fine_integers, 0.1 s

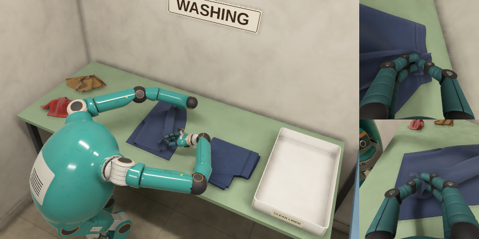R 450 -61 62, -41 80 -44, 89 46 -1, 0, tips 0 -3 145, 12 11 147, -12 14 147. L 704 184 47, 18 78 -60, 84 20 50, 0, tips 0 5 142, 12 -8 145, -12 -7 145. Base. Camera -259 -1078 1297, 46 59 -66, 81 -59 3
45001,-6083,6164,-10935,-17818,-6770,0,0,-289,14484,1151,1068,14676,-1152,1366,14669,70407,18423,4746,-13629,-21931,-12131,0,0,502,14230,1152,-828,14513,-1152,-690,14501,0,0,0

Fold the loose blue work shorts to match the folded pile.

45260,-6922,4305,-10594,-17284,-7035,0,0,1404,13528,1151,-467,13987,-1151,-137,14065,70434,18377,4177,-13353,-21566,-12785,0,0,-584,13679,1152,357,13967,-1152,455,13934,3,-6,-1
